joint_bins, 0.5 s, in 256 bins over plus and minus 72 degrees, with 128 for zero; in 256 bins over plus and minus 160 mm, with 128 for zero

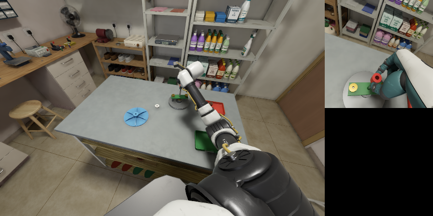R joints 28 41 92 19 -84 58, 543 -517 995, 24 16 -96, 57 -82 0, 7, tips 16 30 124, 16 61 125, 6 45 63, -10 43 56, -22 42 51. Torso joints 358. Base. Head -33 45. Camera 74 -50 1460, 57 -38 -73, -54 -84 1

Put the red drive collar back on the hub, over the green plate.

121 124 122 124 140 129 0 128 128 128 128 128 128 128 128 128 128 128 128 128 128 128 128 128 128 128 128 128
